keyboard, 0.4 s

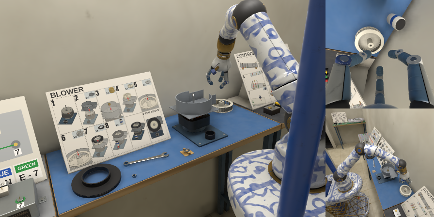R 249 380 1175, -7 94 34, -42 -34 84, 44, tips 0 -30 146, 26 15 147, -26 15 147. Base. Camera 1351, -3 39 92, 100 7 0

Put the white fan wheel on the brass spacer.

> d18 f47 w22 k17 e5 l2
